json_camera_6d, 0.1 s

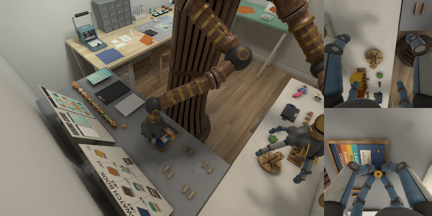R -46 166 914, -3 62 78, -100 0 -4, 33, tips 0 -26 179, 26 0 179, 0 26 179, -26 0 179. L 537 201 687, -3 62 78, -100 -1 -3, 195, tips 0 110 179, 110 0 179, 0 -110 179, -110 0 179. Base. Camera 859, 3 -62 -78
{"right": {"position": [-0.046, 0.166, 0.914], "rotation": [0.021, 0.783, -0.622, -0.999, -0.002, -0.036], "gripper": 0.033, "thumb": [0.000, -0.026, 0.179], "index": [0.026, 0.000, 0.179], "middle": [0.000, 0.026, 0.179], "ring": [-0.026, 0.000, 0.179]}, "left": {"position": [0.537, 0.201, 0.687], "rotation": [0.012, 0.783, -0.622, -0.999, -0.010, -0.033], "gripper": 0.195, "thumb": [0.000, 0.110, 0.179], "index": [0.110, 0.000, 0.179], "middle": [0.000, -0.110, 0.179], "ring": [-0.110, 0.000, 0.179]}, "base": [0.000, 0.000, 0.000]}

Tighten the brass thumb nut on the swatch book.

{"right": {"position": [-0.047, 0.167, 0.914], "rotation": [0.472, 0.700, -0.536, -0.881, 0.353, -0.316], "gripper": 0.032, "thumb": [0.000, -0.026, 0.179], "index": [0.027, 0.000, 0.179], "middle": [0.000, 0.026, 0.179], "ring": [-0.026, 0.000, 0.179]}, "left": {"position": [0.537, 0.201, 0.687], "rotation": [0.012, 0.782, -0.623, -0.999, -0.010, -0.032], "gripper": 0.195, "thumb": [0.000, 0.110, 0.179], "index": [0.110, 0.000, 0.179], "middle": [0.000, -0.110, 0.179], "ring": [-0.110, 0.000, 0.179]}, "base": [0.000, 0.000, 0.000]}
